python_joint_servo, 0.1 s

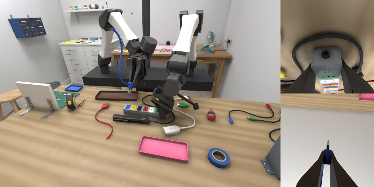R joints 53 27 105 -14 154 25, 469 6 966, 95 -22 -20, 23 97 0, 13. L joints 16 36 95 42 61 -76, 449 142 815, -3 -50 -87, 100 -6 0, 45. Camera 978 141 1227, -85 -17 -50, -17 98 -4
right.servo_j([0.930, 0.463, 1.835, -0.249, 2.683, 0.439])
right.gripper.move(0.013)
left.servo_j([0.275, 0.626, 1.662, 0.734, 1.058, -1.325])
left.gripper.move(0.045)

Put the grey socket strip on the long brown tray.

right.gripper.move(0.003)
left.servo_j([0.275, 0.626, 1.656, 0.758, 1.057, -1.325])
left.gripper.move(0.034)
